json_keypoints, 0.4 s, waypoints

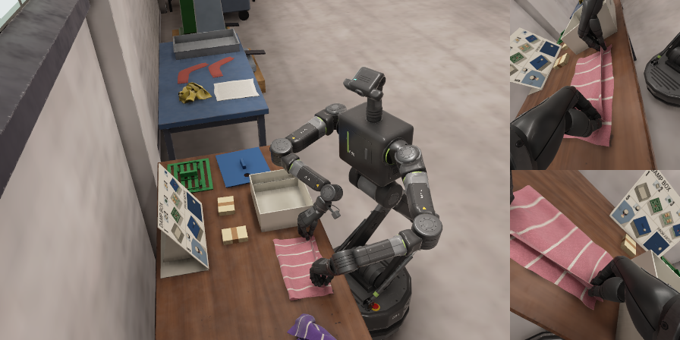R 416 92 26, -1 1 -100, 95 -31 -1, 0, tips 13 41 126, 20 52 126, 4 51 127, -12 47 122, -27 49 110. L 503 316 28, 0 0 -100, -10 99 0, 0, tips 13 -39 125, 17 -51 125, 4 -51 126, -13 -47 122, -28 -49 109. Base. Camera 1220 1210 1356, -38 -72 -58, -86 51 -7
{"right": {"points": [416.7, 91.1, 145.9, 406.6, 95.2, 26.0, 425.5, 88.9, 25.8], "thumb": [13.4, 41.4, 125.8], "index": [20.3, 51.6, 125.9], "middle": [4.1, 50.5, 126.6], "ring": [-12.5, 47.1, 121.9], "little": [-27.2, 49.1, 109.6]}, "left": {"points": [503.5, 316.0, 147.8, 502.4, 326.2, 27.8, 504.4, 306.3, 27.7], "thumb": [12.8, -38.9, 124.7], "index": [17.0, -51.0, 125.5], "middle": [3.9, -51.0, 126.3], "ring": [-12.6, -47.0, 121.7], "little": [-27.5, -49.2, 109.1]}, "base": [0.0, 0.0, 0.000]}

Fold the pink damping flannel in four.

{"right": {"points": [412.2, 92.6, 145.7, 401.8, 96.8, 25.8, 420.8, 90.5, 25.6], "thumb": [15.4, 38.4, 123.8], "index": [21.3, 59.6, 125.9], "middle": [4.1, 62.5, 125.6], "ring": [-13.5, 63.1, 122.9], "little": [-30.2, 62.1, 110.6]}, "left": {"points": [499.8, 321.3, 147.5, 498.5, 331.7, 27.5, 500.5, 311.8, 27.5], "thumb": [15.8, -35.9, 123.7], "index": [20.0, -57.0, 126.5], "middle": [3.9, -63.0, 126.3], "ring": [-13.6, -63.0, 122.7], "little": [-30.5, -64.2, 111.1]}}
